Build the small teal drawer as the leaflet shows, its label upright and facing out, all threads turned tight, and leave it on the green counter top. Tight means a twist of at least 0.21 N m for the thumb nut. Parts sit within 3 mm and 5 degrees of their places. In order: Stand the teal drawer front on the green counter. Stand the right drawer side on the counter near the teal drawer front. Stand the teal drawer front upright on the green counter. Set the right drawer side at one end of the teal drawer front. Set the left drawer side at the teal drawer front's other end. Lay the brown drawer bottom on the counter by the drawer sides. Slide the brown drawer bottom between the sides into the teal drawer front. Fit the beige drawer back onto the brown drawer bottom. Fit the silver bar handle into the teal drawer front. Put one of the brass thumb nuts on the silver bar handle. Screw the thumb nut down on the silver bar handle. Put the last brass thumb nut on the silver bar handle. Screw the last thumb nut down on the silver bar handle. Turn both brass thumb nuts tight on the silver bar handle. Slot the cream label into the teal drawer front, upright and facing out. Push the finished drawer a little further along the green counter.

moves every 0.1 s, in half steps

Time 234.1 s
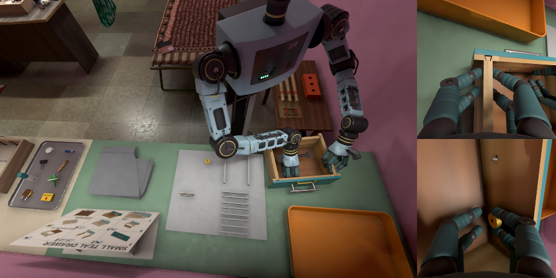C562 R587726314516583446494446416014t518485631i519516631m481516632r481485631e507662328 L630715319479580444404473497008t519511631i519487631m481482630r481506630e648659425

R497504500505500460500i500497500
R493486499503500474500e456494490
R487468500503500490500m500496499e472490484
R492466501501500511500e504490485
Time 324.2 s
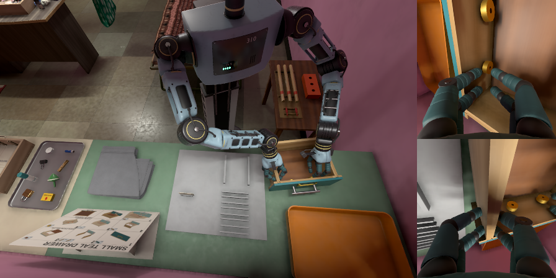C562 R566715312529586459596472510008t518487630i519512630m481515630r481491630e480637329 L615717315505585448493552585014t519515631i519485631m481485631r481515631e629650416

L535536498
L498530499
L472514500
L457504501
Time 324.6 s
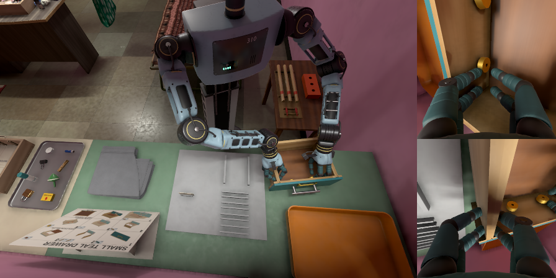C562 R566715312529586459596472510008t518487630i519512630m481515630r481491630e480637329 L618722314504585448493552585014t519515631i519485631m481485631r481515631e628651415

L455504501
L453506500
L452504499
L454496498
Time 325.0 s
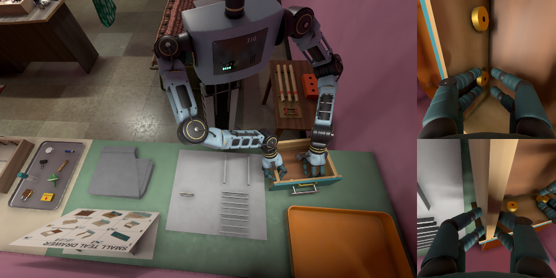C562 R566715312529586459596472510008t518487630i519512630m481515630r481491630e480637329 L610723314504585448493552585014t519515631i519485631m481485631r481515631e626653414

L452492499
L450496500e488510490
L450500500
L467482501
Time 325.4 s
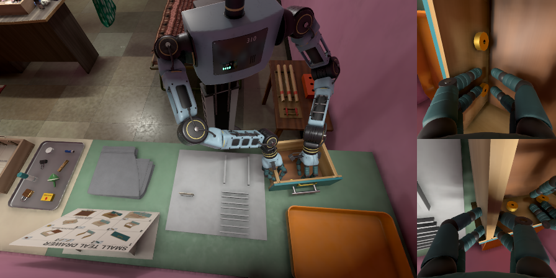C562 R566715312529586459596472510008t518487630i519512630m481515630r481491630e480637329 L602722314505585448493552585014t519515631i519485631m481485631r481515631e624655413

L493460502
L531454503
L566468506
L590488505
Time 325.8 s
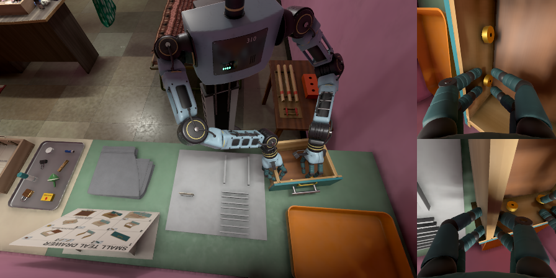C562 R566715312529586459596472510008t518487630i519512630m481515630r481491630e480637329 L608716314504585448493552585014t519515631i519485631m481485631r481515631e626653414

L596504504
L573526504
L539540504
L499532502
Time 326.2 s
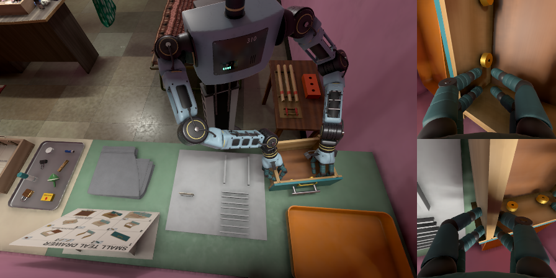C562 R566715312529586459596472510008t518487630i519512630m481515630r481491630e480637329 L619721315504585448493552585014t519515631i519485631m481485631r481515631e629650416

L470514501
L457504501
L455504501
L453506500
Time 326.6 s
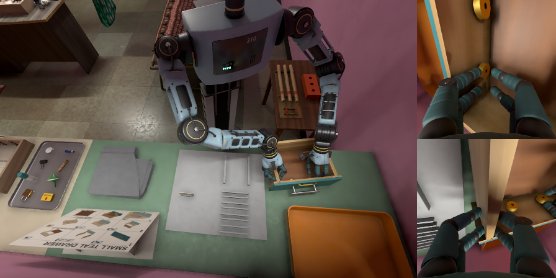C562 R566715312529586459596472510008t518487630i519512630m481515630r481491630e480637329 L614722314504585448493553585015t519515631i519484631m481485631r481515631e627652415

L452504499
L454498498
L453492500
L450496500
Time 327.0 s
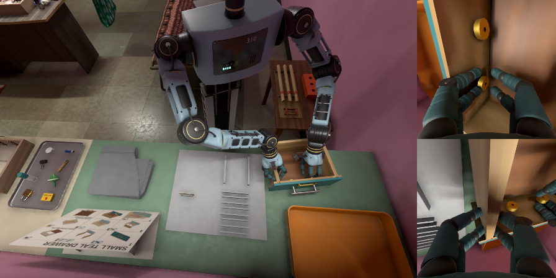C562 R566715312529586459596473510008t518487630i519512630m481515630r481491630e480637329 L608722314505585448493553585014t519515631i519485631m481484631r481515631e625654414

L450498500
L466482500
L493460502
L531456503e527472505
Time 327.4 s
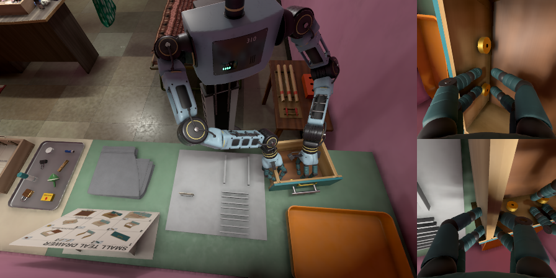C562 R566715312529586459596472510008t518487630i519512630m481515630r481491630e480637329 L602720314505585448493552585014t519515631i519485631m481485631r481515631e623656413

L567468504e536464510
L590488505
L597506506
L571526505
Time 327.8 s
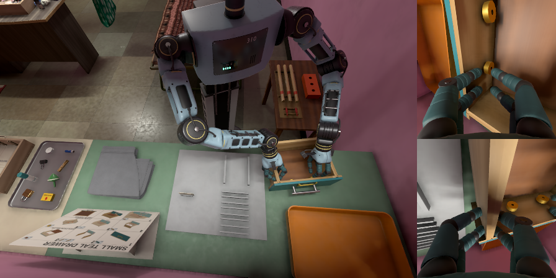C562 R566715312529586459596472510008t518487630i519511630m481515630r481491630e480637329 L616717314504585448493552585014t519515631i519485631m481485631r481515631e629650415

L537540502
L499532502
L470514501
L457504501
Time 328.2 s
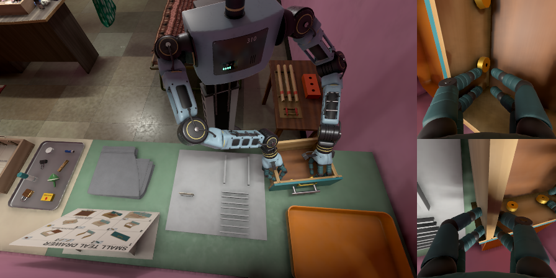C562 R566715312529586459596472510008t518487630i519512630m481515630r481491630e480637329 L618722314504585448493552585014t519515631i519485631m481485631r481515631e628651415

L453504500
L453506500
L453504500
L454496498
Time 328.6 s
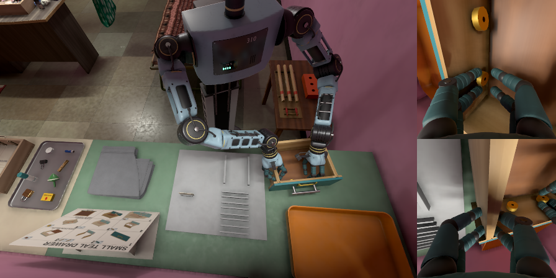C562 R566715312529586459596472510008t518487630i519512630m481515630r481491630e480637329 L611723314504585448493552585014t519515631i519485631m481485631r481515631e626654414

L456490500
L466492500
hold
hold
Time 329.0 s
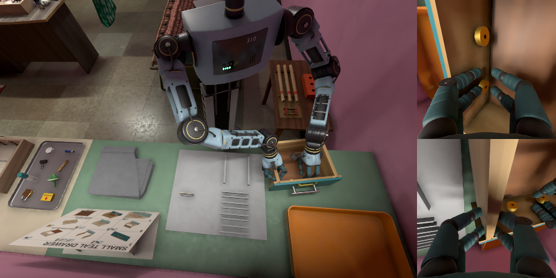C562 R566715312529586459596472510008t518487630i519512630m481515630r481491630e480637329 L605722314505585448493553585014t519515631i519485631m481484631r481515631e624655414

L496498502m500501499
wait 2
L483502501
L470502501
L473482501
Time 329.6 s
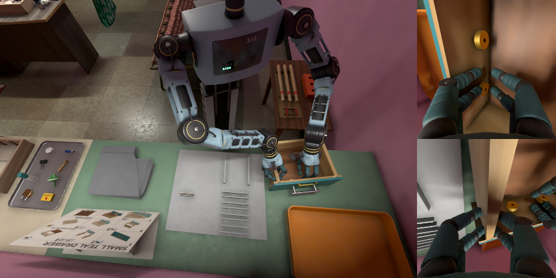C562 R566715312529586459596472510008t518487630i519511630m481515630r481491630e480637329 L603722314504585448493552585014t519515631i519485631m481484631r481515631e623656413

L494460500m500501500
L533454501
L566468503
L590488505
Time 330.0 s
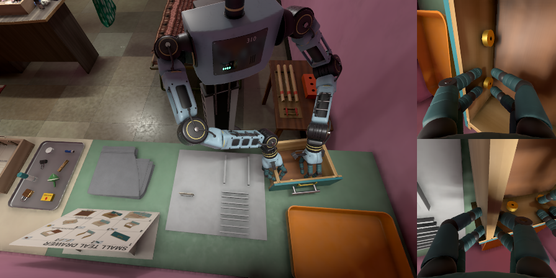C562 R566715312529586459596472510008t518487630i519512630m481515630r481491630e480637329 L605717314505585448493553585014t519515631i519485631m481485631r481515631e626653414

L596506507
L571526505
L537540505
L497532503
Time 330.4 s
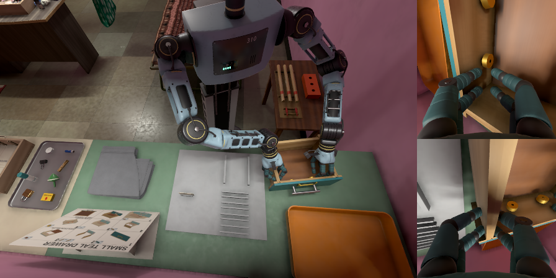C562 R566715312529586459596473510008t518487630i519511630m481515630r481491630e480637329 L619719314504585448493552585014t519515631i519485631m481485631r481515631e629650416

L470516501e489510491
L459506499
L454504498
L453506500
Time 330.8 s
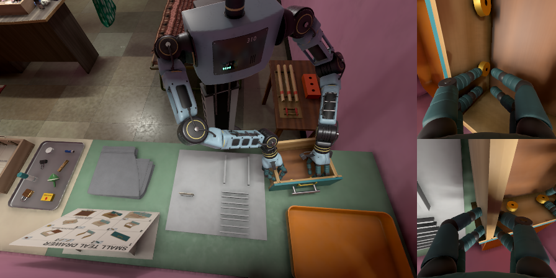C562 R566715312529586459596472510008t518487630i519511630m481515630r481491630e480637329 L615722314504585447493553585014t519515631i519484631m481485631r481515631e627652415

L453504500
L453498500
L453492500
L450496500
